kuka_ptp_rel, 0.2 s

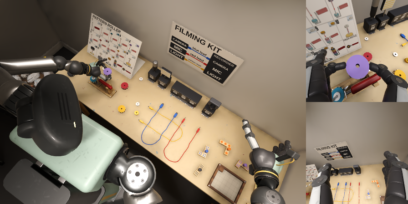R joints 87 133 -58 128 -41 20 -154, 399 -535 601, 92 9 -39, 2 -98 -20, 126, tips 0 -75 145, 23 74 147, 0 74 147, -23 74 147. L joints 3 76 -33 124 -23 -24 158, 500 282 174, 62 -32 -71, -53 -85 -8, 49, tips 0 36 134, 23 -80 144, 0 -31 131, -23 -84 143. Torso joints 857. Base. Camera 64 -264 1217, 36 17 -92, 52 -86 4

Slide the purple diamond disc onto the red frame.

L: PTP_REL {A1 -5.74, A2 14.32, A3 -0.29, A4 -1.71, A5 9.28, A6 15.81, A7 -1.08}
L: GRIP(34.2)
